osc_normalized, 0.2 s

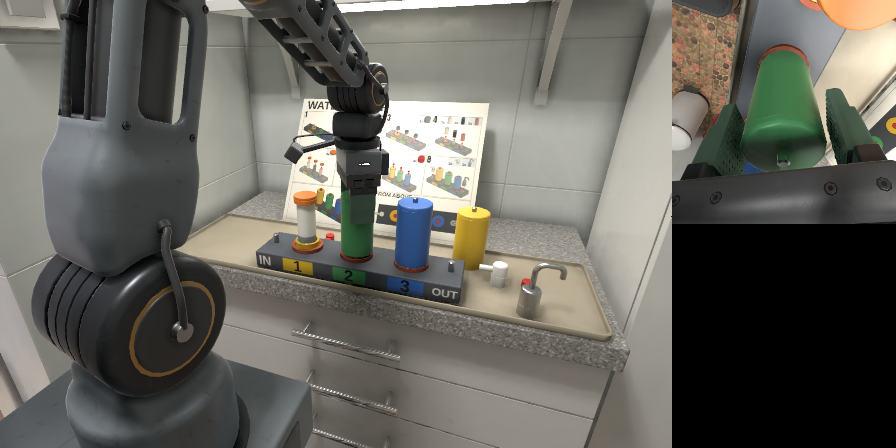R 439 -76 129, 0 0 -100, 87 50 0, 65. Camera -133 -261 364, 85 33 -40, 36 -93 -2

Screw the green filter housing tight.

[0.000, 0.000, 0.000, 0.001, 0.001, 0.656, -0.33]
